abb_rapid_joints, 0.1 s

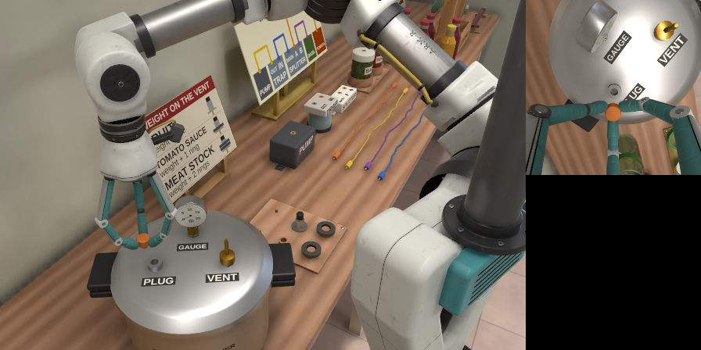R joints 125 -5 -106 82 -56 77 106, 398 223 278, 1 3 -100, -89 45 0, 16, tips 0 -15 198, 12 7 198, -13 7 198. Torso joints 341. Camera -148 408 822, 62 -49 -61, -62 -78 0
MoveAbsJ [124.7,-4.9,-106.0,82.2,-55.5,76.7,105.7], vmax, fine, tool0;
g_MoveTo 16.4;
Set_thumb [0.0,-14.8,198.0];
Set_index [12.3,6.7,198.3];
Set_middle [-13.2,7.0,197.9];
Set_torso [341.0];

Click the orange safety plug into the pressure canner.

MoveAbsJ [123.4,-6.4,-107.1,81.3,-55.9,76.5,105.8], vmax, fine, tool0;
g_MoveTo 1.8;
Set_thumb [0.0,-4.3,194.8];
Set_index [-1.6,-2.0,192.5];
Set_middle [0.6,-0.7,192.8];
